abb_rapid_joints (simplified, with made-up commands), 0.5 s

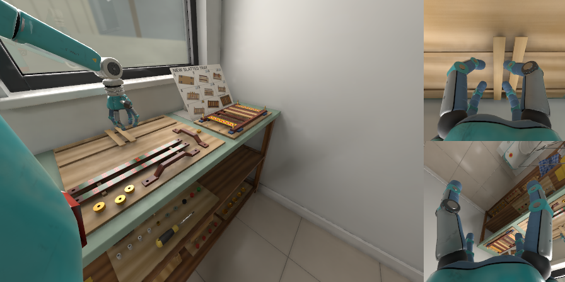R joints 92 30 -51 85 94 -113 -14, 444 -61 394, 0 0 -100, 0 100 0, 126, tips 0 -73 123, 72 0 123, 0 72 123, -72 0 123. L joints 16 91 -47 73 -78 60 -151, 307 692 73, 0 0 -100, -70 -71 0, 46, tips 0 29 123, 30 0 123, 0 -30 124, -30 0 123. Torso joints 535. Base. Head 42 32. Camera 143 60 331, 63 57 -53, 67 -74 0
T_ROB_R: MoveAbsJ [92.5,29.7,-51.1,85.1,94.2,-112.8,-14.2], v10, fine, tool0;
T_ROB_R: g_MoveTo 126.1;
T_ROB_R: Set_thumb [0.0,-72.6,123.2];
T_ROB_R: Set_index [72.4,0.0,123.3];
T_ROB_R: Set_middle [0.0,72.4,123.3];
T_ROB_R: Set_ring [-72.4,0.0,123.3];
T_ROB_L: MoveAbsJ [15.8,91.1,-47.3,72.9,-77.6,59.9,-151.4], v10, fine, tool0;
T_ROB_L: g_MoveTo 46.0;
T_ROB_L: Set_thumb [0.0,29.5,123.2];
T_ROB_L: Set_index [29.6,0.0,123.0];
T_ROB_L: Set_middle [0.0,-29.9,123.5];
T_ROB_L: Set_ring [-29.8,0.0,123.3];
Set_torso [535.0];
Set_base [0.0,0.0,0.0];
Set_head [41.9,31.9];

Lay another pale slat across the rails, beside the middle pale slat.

T_ROB_L: MoveAbsJ [15.1,89.0,-48.0,69.6,-77.9,58.9,-153.7], v50, fine, tool0;
T_ROB_L: g_MoveTo 46.1;
T_ROB_L: Set_thumb [0.0,29.2,123.9];
T_ROB_L: Set_index [29.3,0.0,123.4];
T_ROB_L: Set_middle [0.0,-29.8,123.6];
T_ROB_L: Set_ring [-30.1,0.0,123.4];
Set_base [-0.2,0.0,0.0];
